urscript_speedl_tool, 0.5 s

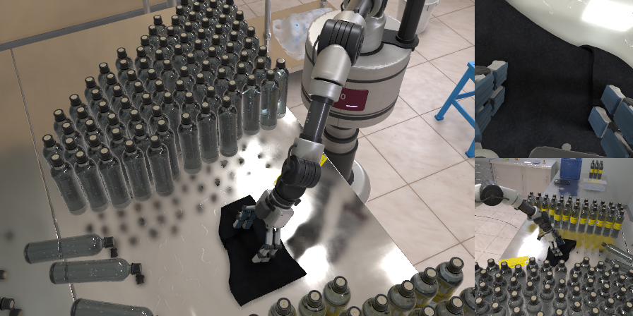R 20 1112 678, -47 85 -23, -42 1 91, 105. Camera 2032, -1 75 66, 100 1 0

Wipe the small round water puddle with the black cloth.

speedl(in_tool([-0.009, -0.083, -0.006, 0.00, 0.00, 0.00]), a=5)
rq_move(33)
